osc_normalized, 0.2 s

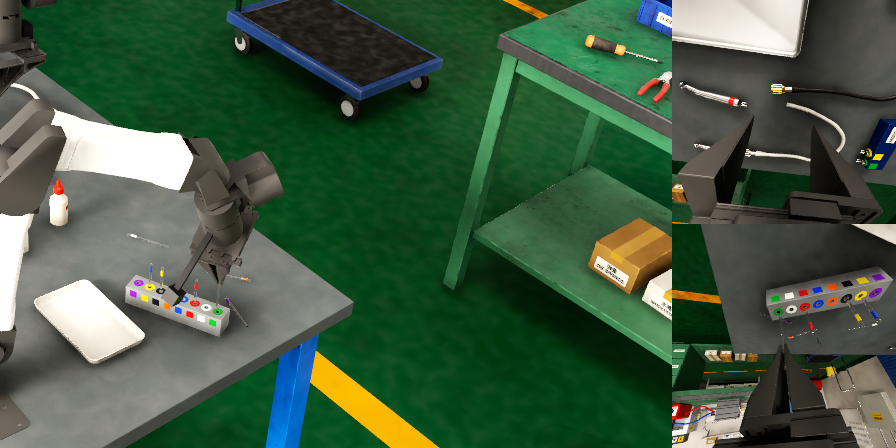R 427 -383 104, 44 24 -87, -47 88 0, 3. L 397 295 109, -4 -3 -100, 0 100 -3, 75. Camera -412 -1332 1148, 61 54 -58, 73 -67 14

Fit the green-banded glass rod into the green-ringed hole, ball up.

[0.004, -0.002, 0.001, -0.001, -0.004, 0.000, 1.00, 0.000, 0.000, 0.000, 0.000, 0.000, 0.000, -1.00]
